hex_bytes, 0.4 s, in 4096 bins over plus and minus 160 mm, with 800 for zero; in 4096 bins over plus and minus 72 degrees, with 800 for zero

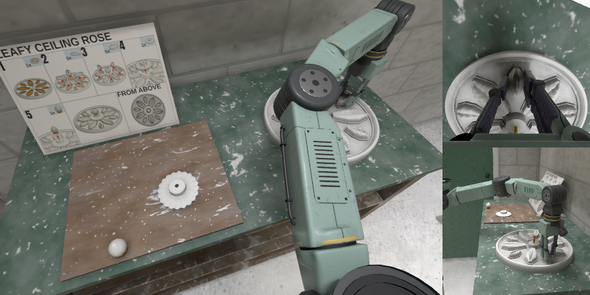R 406 501 579, 0 100 0, 57 0 -82, 29. Base. Camera 553, -2 80 59, 100 2 0

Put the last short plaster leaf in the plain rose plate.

7FC7F8856800800800FD8800800800
